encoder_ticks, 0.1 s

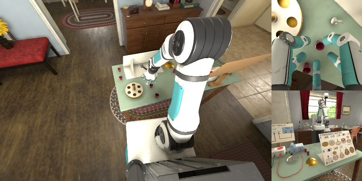R joints 0 21 124 2 21 99, 544 0 132, 23 1 -97, -18 -98 -5, 50, tips 0 -33 147, 31 -10 146, 20 27 147, -19 26 147, -31 -10 147. Torso joints 685. Base. Camera 10 179 837, 52 -6 -85, -12 -99 0
2052,2286,3464,2066,2287,3172,50,0,-33,147,31,-10,146,20,27,147,-19,26,147,-31,-10,147,685,0,0,2048

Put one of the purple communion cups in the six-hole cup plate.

2082,2367,3380,2046,2383,3177,50,0,-33,147,31,-11,146,20,27,147,-19,27,147,-31,-10,147,685,0,0,2048
